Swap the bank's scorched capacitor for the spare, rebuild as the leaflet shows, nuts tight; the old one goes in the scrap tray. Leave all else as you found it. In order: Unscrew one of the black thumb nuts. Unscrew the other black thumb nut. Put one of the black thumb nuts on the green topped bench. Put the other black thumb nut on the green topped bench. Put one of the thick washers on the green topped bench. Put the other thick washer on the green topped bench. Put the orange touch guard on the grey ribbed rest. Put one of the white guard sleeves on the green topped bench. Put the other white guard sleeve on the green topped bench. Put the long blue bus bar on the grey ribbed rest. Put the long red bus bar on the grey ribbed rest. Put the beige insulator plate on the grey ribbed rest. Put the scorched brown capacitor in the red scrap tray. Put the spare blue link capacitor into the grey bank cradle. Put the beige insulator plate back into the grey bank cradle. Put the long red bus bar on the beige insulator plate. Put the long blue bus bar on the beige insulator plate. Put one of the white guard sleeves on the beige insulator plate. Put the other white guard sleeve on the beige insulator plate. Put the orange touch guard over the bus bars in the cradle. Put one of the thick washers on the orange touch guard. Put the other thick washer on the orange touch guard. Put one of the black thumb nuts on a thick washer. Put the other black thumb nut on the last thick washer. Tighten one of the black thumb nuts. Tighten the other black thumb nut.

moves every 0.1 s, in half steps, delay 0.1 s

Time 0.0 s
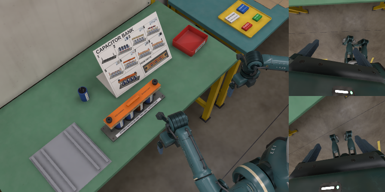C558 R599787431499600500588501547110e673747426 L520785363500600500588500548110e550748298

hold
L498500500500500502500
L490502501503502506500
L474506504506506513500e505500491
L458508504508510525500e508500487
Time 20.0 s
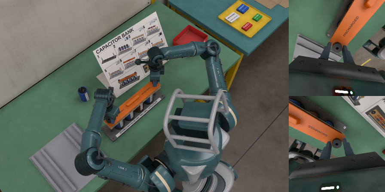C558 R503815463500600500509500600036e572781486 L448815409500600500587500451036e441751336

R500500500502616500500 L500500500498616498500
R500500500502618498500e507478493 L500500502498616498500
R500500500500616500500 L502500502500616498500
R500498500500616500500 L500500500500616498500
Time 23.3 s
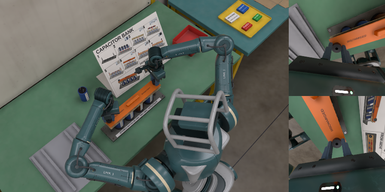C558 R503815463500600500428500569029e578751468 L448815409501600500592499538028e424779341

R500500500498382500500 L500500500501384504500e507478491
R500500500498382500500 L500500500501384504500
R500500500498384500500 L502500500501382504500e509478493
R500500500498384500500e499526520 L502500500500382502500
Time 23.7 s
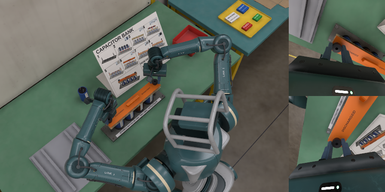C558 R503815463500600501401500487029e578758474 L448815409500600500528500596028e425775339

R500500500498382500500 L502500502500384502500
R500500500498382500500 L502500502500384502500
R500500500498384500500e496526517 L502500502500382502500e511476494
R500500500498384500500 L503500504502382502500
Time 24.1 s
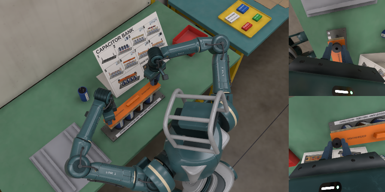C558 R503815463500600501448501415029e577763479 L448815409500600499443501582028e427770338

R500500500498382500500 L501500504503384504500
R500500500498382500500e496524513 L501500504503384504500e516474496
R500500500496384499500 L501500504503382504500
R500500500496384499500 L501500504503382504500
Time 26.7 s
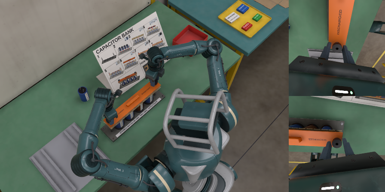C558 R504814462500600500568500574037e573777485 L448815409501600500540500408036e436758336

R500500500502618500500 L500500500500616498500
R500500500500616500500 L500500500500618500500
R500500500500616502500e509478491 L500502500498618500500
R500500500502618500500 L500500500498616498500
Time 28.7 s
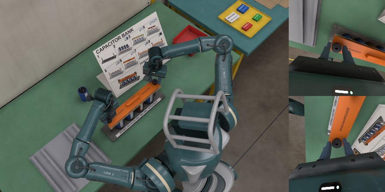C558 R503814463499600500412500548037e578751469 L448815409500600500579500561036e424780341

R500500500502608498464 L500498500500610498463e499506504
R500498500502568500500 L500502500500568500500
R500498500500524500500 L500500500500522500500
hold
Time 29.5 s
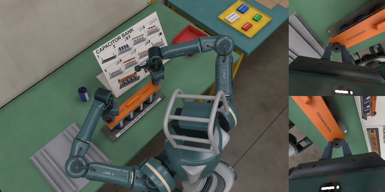C558 R503815463500600500458500591029e577748465 L448815409500600500600500503028e423781342

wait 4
R502498500500450500500 L500500500500450502500
R502498500498400500500 L500500500500400502500
R502498500498384500500 L500500500500386502500e507480493
R500498500498384500500 L500500500501384504500
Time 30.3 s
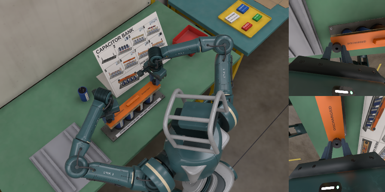C558 R503815462500600500414500551029e578753470 L448815409501600500582499558028e424779341

R500498500498384500500 L500500500501382504500
R500498500498384500500e499526522 L500500500501384504500e507478495
R502498500498382500500 L500500502500384502500
R502498500498382500500 L500500502500382502500e510476497
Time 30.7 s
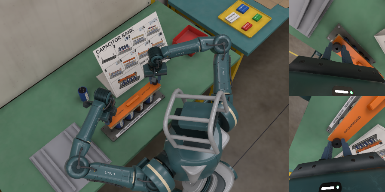C558 R503814462500600501406500466029e578760476 L448815409501600500507500600028e425775339

R500498500498384500500 L502500502500382502500
R500498500498384500500 L500500502501384504500
R500498500498382500500e496524513 L500500502500384502500e514476496
R500498500498382500500 L501500504500382502500
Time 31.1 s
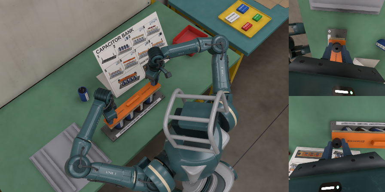C558 R503814463500600501468500405029e577766480 L448815409501600500426501568028e428770338

R502498500498382498500 L501500504501382504500
R502498500498382498500e494520513 L501500504503384504500e514474496
R502498500498384498500 L501500504503384504500
R502498500498384498500 L499500504503382504500
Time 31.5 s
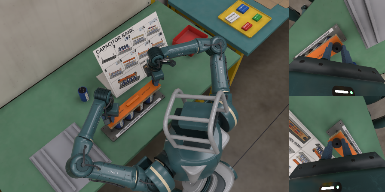C558 R503814463499600501553501415029e575771483 L448815409501600499401501485028e430765337

R502498500498382498500e493520509 L499500504501382506500e519470495
R502498500498382498500 L499500504501382506500
R502498500498384498500 L498500502501384506500
R502498500498384498500e491518507 L498500502501384504500e524468498
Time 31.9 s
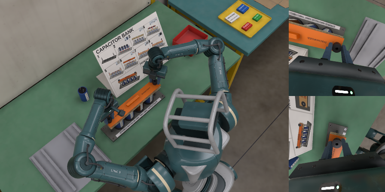C558 R503814463499600501599501488029e574776485 L448815409501600500449501414028e434759336

R502498500497382496500 L498500502501382504500
R502498500500382498500 L498500502499382504500
R502498500500382498500e498500498 L498500502499384504500e515486504
R502498500500382498500 L498500500499384504500e503500504
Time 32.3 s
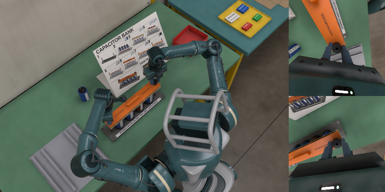C558 R503814463499600500571501570029e573779486 L448815409501600500535500406028e438754335

R502498500500384498500 L498500500501382504500
R502498500500392498510e492510503 L498500500501390504510
R502498500500432498508 L498500500500432502508
R502498500500476498500 L500500500
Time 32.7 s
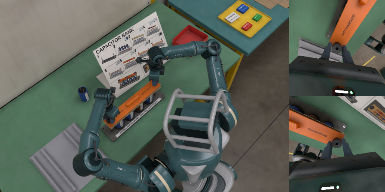C558 R504814463499600500506500600037e572781486 L448815409500600500589500455036e441751336

hold
hold
L500500500500500500500
L500500500
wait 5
R500502500
hold
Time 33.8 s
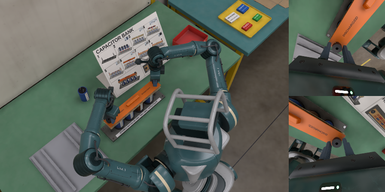C558 R504814462500600500505500600037e572781486 L448815409500600500590500456036e441751336

hold
hold
R500500500500550500500 L500500500500550500500
R500500500502598500500 L500500500498598500500
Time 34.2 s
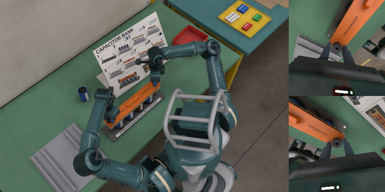C558 R504814463500600500520500598037e572780486 L448815409500600500582500443036e440753335

R498498500502614500500e507478493 L500500500498614498500
R500500500500616500500 L500500500500616498500
R500500500500618500500 L500500500500618498500
R500500500502618500500e509476491 L500500500498618498500
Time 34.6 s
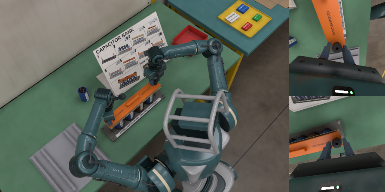C558 R504814463500600500588500547037e573776485 L448815409500600500508500400036e434760336

R500498500502618500500 L500500500498616498500
R500498500500618500500 L500500500500616498500e484522502
R500500500500616502500 L500502502500618498500
R500500500502616500500e508476489 L500500500500618498500
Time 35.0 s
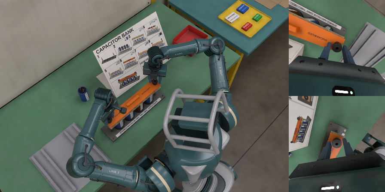C558 R504814463500600500592500461037e575771483 L448815409500600500427500432036e430765337

R500500500502618500500 L500500500500616498500
R500500498502618500500 L498500500500616498500e489520506
R500500500500616500500 L500500500498616498500
R500500500500616500500e506474485 L500500500498616498500
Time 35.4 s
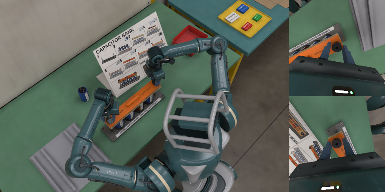C558 R504814462500600500527500404037e576766480 L448815409500600500401500513036e427770338

R500500500502616500500 L500502500500618498500
R500500500502616500500 L500500500500618498500e492518503
R500500500502618500500 L500500500500616498500
R500498500502618500500e505470477 L500500502500616498500
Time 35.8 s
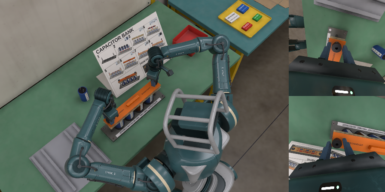C558 R504814463500600500442500418037e577761477 L448815409500600500448500586036e426775340

R498498500500616500500 L500500500498618498500
R500500500500616500500e502468475 L500500500498618500500e493516507
R500500500502618500500 L500500500500616498500
R500500500502618500500 L500500500500616498500
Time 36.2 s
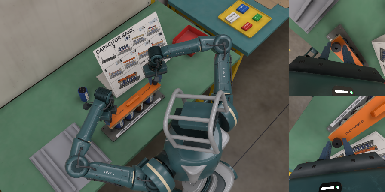C558 R504814463500600500400500494037e578753471 L448815409500600500534500594036e424779341

R500500500502616500500e500486486 L500500500500618498500e500500500
R500500500500616500500 L500500500498618500500
R500500500500616500500 L500500500498616500500e498506502
R500500500502608500463 L500502500498608498463
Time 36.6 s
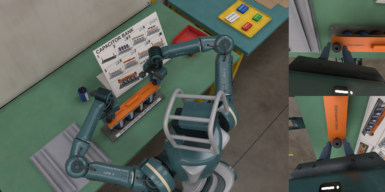C558 R503814463500600500432500574037e578749466 L448815409500600500595500532036e423780342

R500500500502568500500 L500500500500568498500
R500500500500524500500
hold
L500500500500500500500
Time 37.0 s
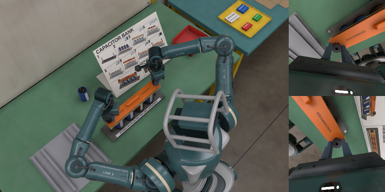C558 R503814463500600500458499591029e578747464 L448815409500600500600500502028e423782342

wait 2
R500500500498450500500 L500500500500450502500
R500500500498400500500 L500500500500400502500e505482493
R500500500498384500500 L500500500500384502500
R500500500498384500500 L500500500500384502500
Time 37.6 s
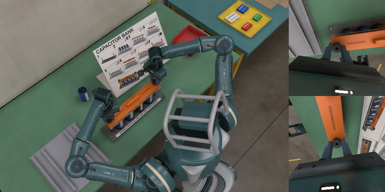C558 R503814463500600501414499551029e578752469 L448815409501600500581500558028e424779341

R500500500498384500500e500528526 L500498500501384504500e507478491
R500500500498382498500 L500500500501384504500
R500500500498382498500 L502500500501382504500e509476493
R502500500498384500500 L502500502500382502500
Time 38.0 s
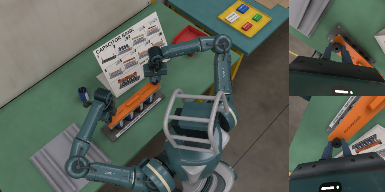C558 R503814463500600500406500465029e578758475 L448815409500600500506500600028e425775339

R502500500498384500500 L502500502500384502500
R502500500498382498500e494524515 L502500502500384502500e512476496
R502500500498382500500 L502500502500382502500
R502500500498384500500 L501500504500382502500
